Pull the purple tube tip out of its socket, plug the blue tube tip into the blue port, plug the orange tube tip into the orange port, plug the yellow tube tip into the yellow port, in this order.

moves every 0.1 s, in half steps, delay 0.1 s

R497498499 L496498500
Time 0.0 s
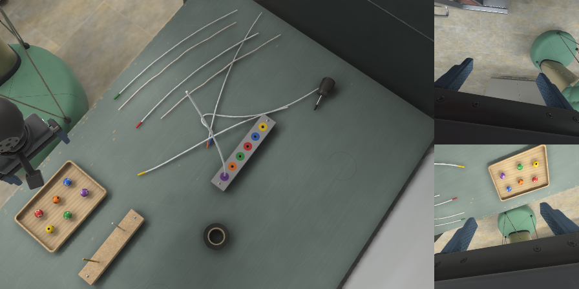C573 R415727309500600500430500428110e311688240 L440705510500600500430500428110e454649388

R496498502
R497498508502502499500 L498496501
R500500515506506499500e507506501 L498496501
R502502525513508501500e507504501
R503502536518512501500e510504502
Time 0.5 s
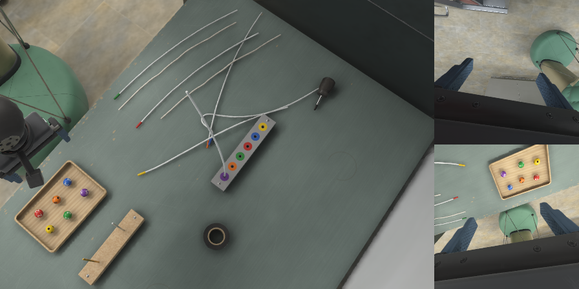C573 R415727311500600502429501430110e312688240 L440705510500600500430500428110e454649388

R502502545521516504500e512504503
R505500555526520504500e515504504
R507498565529524507500e518504505
R507494571534528509500e518504505
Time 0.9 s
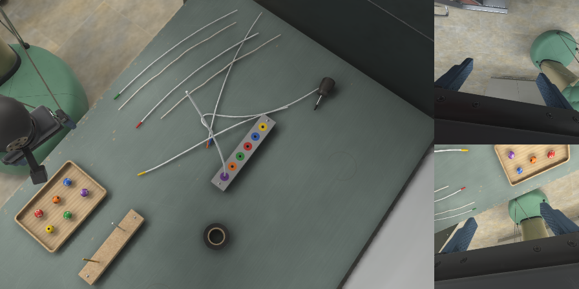C573 R417728322499598520420511442110e314687241 L440705510500600500430500428110e454649388

R509490579538532512500e518504505
R511484585542538516500e521502508
R515478588545542522500e520506506
R519468588547546527500e523506507
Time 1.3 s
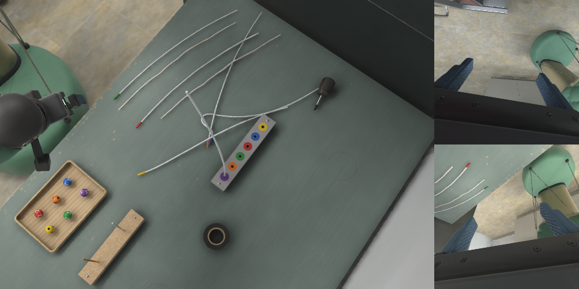C573 R420727340498588548406515468110e318686243 L440706510500600500430500428110e454649388

R525462587549550533500e524502509
R534456581549554537500e524502509
R540450576552556545500e526504510
R550446570555560550500e526504510
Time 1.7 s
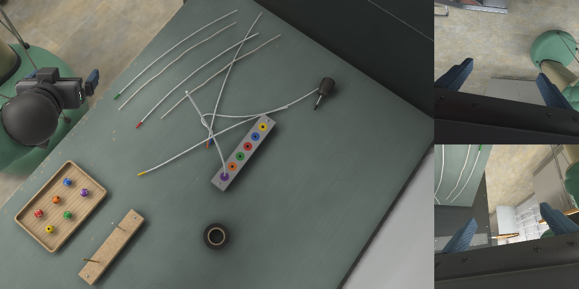C573 R427719358502565576401493509110e323683245 L440705510500600500430500428110e454649388

R560448557553560555500e526506510
R569448546555560561500e526506510
R575454532555560565500e527504512
R584460518555562570500e527506512
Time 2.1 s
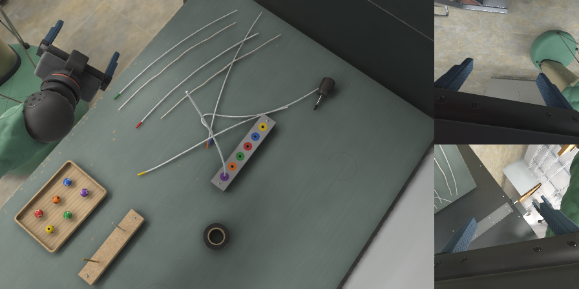C573 R442708370519534592426444536110e328681248 L440706510500600500430500428110e454649388

R587472503553560571500e527508512
R591484493555560574500e527506512
R588500481554558572500e527506512
R587512470554558572500e528504514
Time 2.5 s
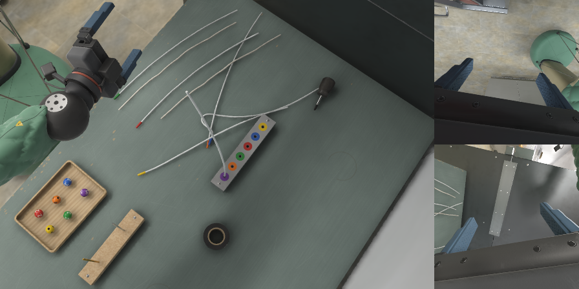C573 R461704370547515587484404525110e333680251 L440705510500600500430500428110e454649388

R580526463551558571500
R571536458548556569500
R559548456546554565500
R550556454545552563500
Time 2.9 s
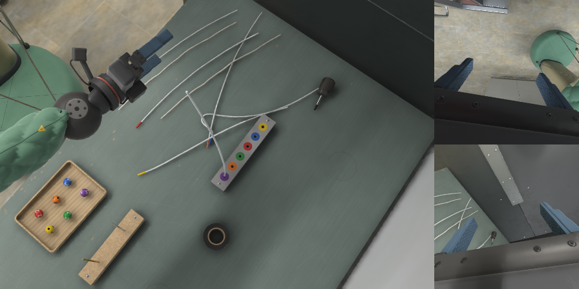C573 R479711361572517568538409483110e337679254 L440705510500600500430500428110e453649388

R538560453541550558500
R528560455537548554500
R519562459533546551500
R511562460529544546500
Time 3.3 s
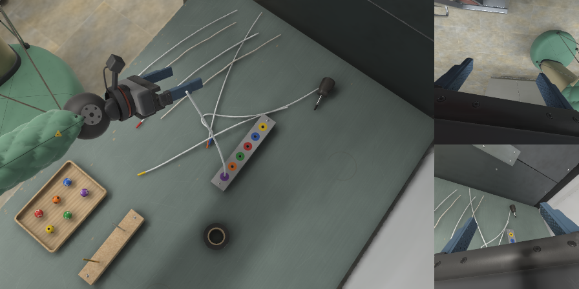C573 R487725351582533547557443440110e340678256 L440705510500600500430500428110e453649388

R503558466527540541500
R497552473522534536500e517492514
R494544476518530531500e518488516
R492536482514526527500e515490513
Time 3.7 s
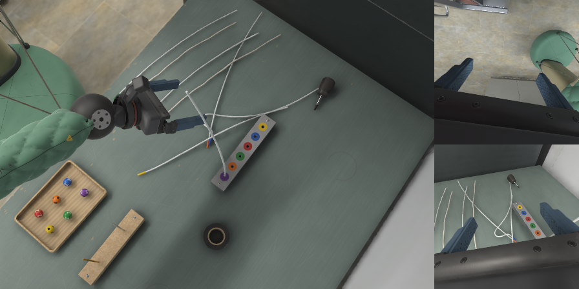C573 R488737344581550532549473417110e343678258 L440705510500600500430500428110e453649387

R489530485511522519500e514496511
R491520489508516514500e510496509
R492512492505510511500e510498507
Re509502505
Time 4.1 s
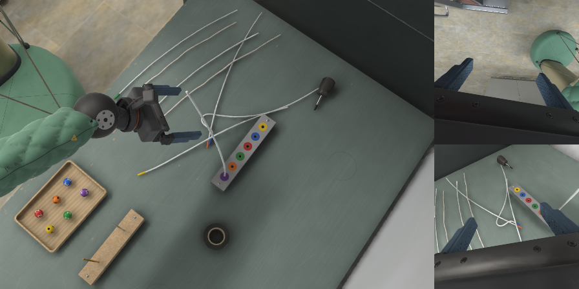C573 R487744341577558524539487409110e344677259 L440705510500600500430500428110e453649387

hold
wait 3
R496496500
R494494501
hold
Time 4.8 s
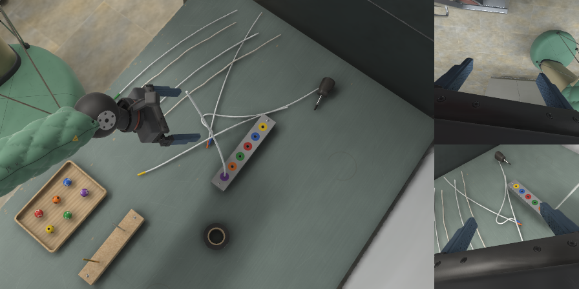C573 R486744341577559524538487409110e344676259 L440705510500600500430500428110e453649387

hold
hold
R501502493502506499494
R504508485503512501475
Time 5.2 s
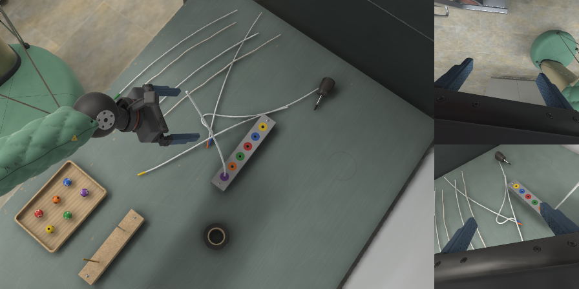C573 R487744341577559523537487408110e344677258 L440705510500600500430500428110e453649387

R511520471504522505500
R519530459506532504473e520542500
R522536451506536504500
R519536450507536506481
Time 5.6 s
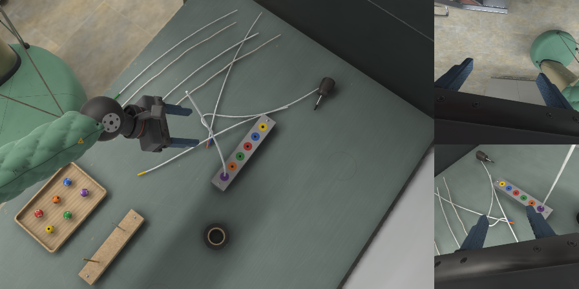C573 R490749334579561511520492402066e345683258 L440705510500600500430500428110e453649387

R519534450507538506500
R518534453507538506484e529540511
R517532455507536506500e531532515
R515528459504532505493e529528516
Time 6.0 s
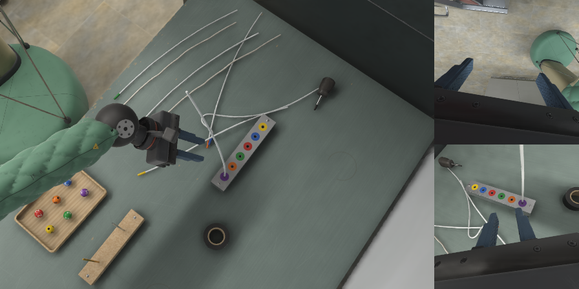C573 R495759321576565491490498401031e351692259 L440705510500600500430500428110e453649388

R510520467503524503500e524522514
R506514478503516501500e517520510
R502506486501510502500e515516509
R499502494501506502500
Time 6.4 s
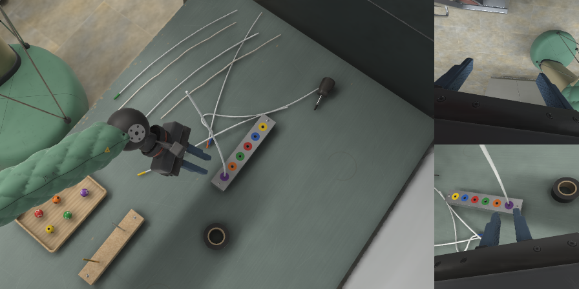C573 R497763316572567482476500403023e353694261 L440705510500600500430500428110e453649388

R499498498
hold
hold
hold
R502498499500500500497
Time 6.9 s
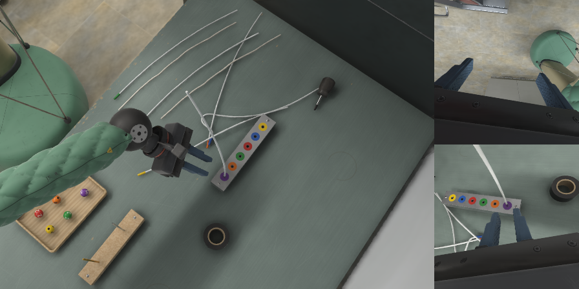C573 R498763316572567482475500403023e354695261 L440705510500600500430500428110e453649387

R508504499
R518512496
R527518492
R530516493
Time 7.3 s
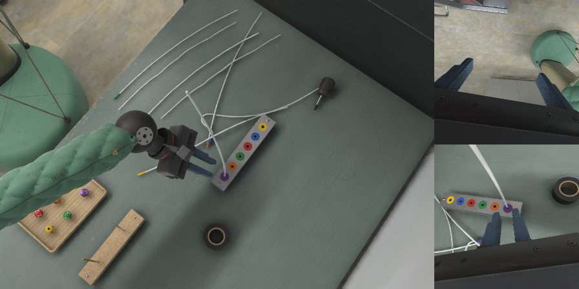C573 R501765315572567482475500403020e355696262 L440705510500600500430500428110e453649387

R527512492
R519504494e520512515
R510500498499500498497
hold
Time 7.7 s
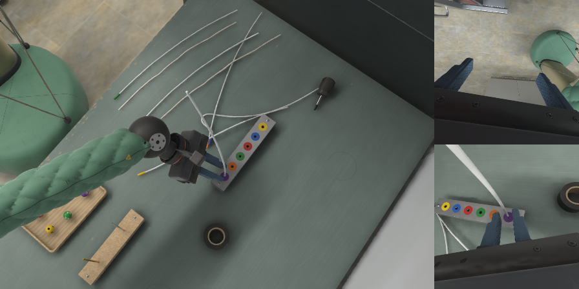C573 R507768314572567482475500403020e359699265 L440705510500600500430500428110e453649387

hold
R497496499
R497496499500500500483
hold
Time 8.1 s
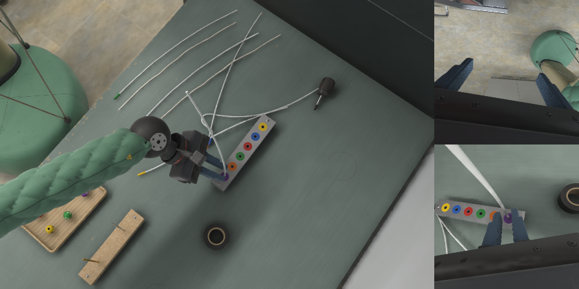C573 R507768313572567481475500403003e360699265 L440705510500600500430500428110e453649387

hold
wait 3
R498494501
R498492501
R496488500
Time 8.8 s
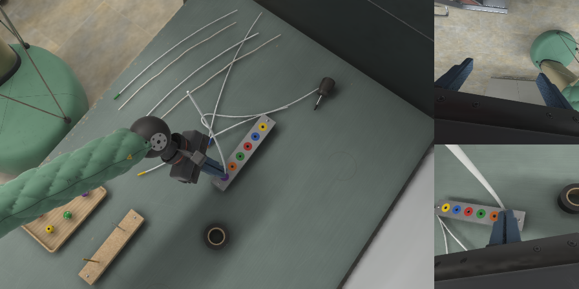C573 R507768314572567481475500403002e360699265 L440705510500600500430500428110e453649387

R496486500
R496484502
R496482502
R496480502
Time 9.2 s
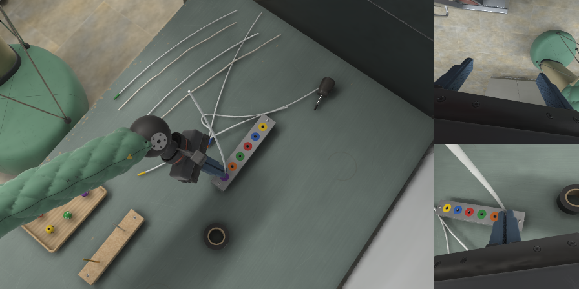C573 R507766314572567481475500403002e359698265 L440705510499600500430500428110e453649388

R496474500
R497466499
R497474499
R498484501e508496508
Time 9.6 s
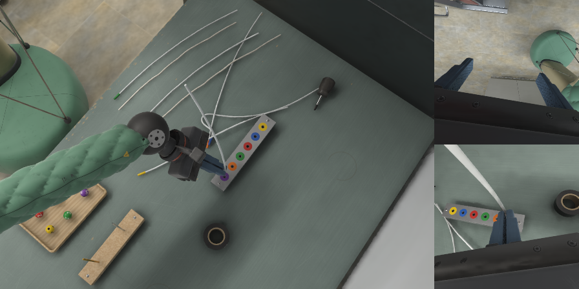C573 R507761314572567481475500403002e359696265 L440705510500600500430500428110e453649388

R498490501
hold
hold
hold
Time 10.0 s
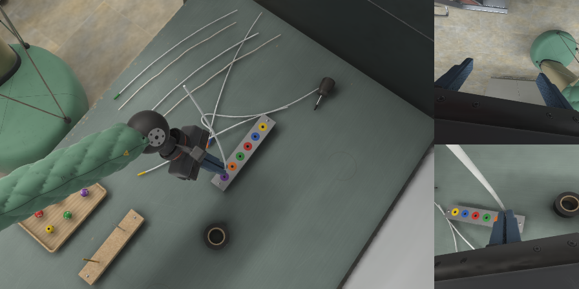C573 R507760314572567481475500403002e359694265 L440706510499600500430500428110e453649387

hold
hold
hold
hold
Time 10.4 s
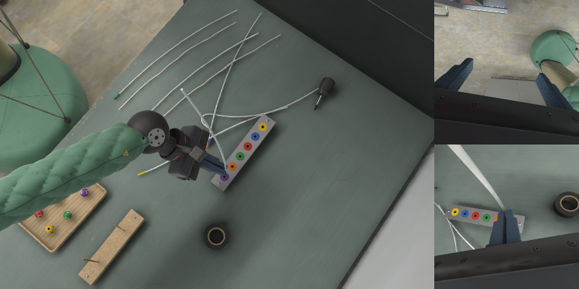C573 R507760314572567481475500403002e359694265 L440705510500600500430500428110e453649387

hold
hold
hold
hold
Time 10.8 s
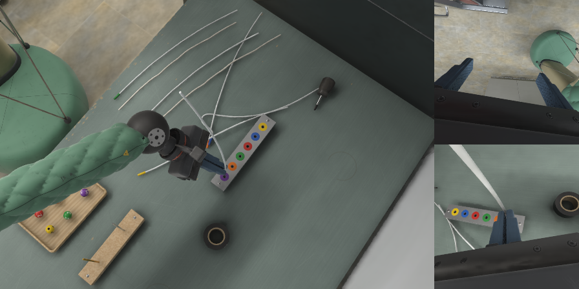C573 R507760314572567481475500403002e359694265 L440705510500600500430500428110e453649387

hold
hold
hold
hold
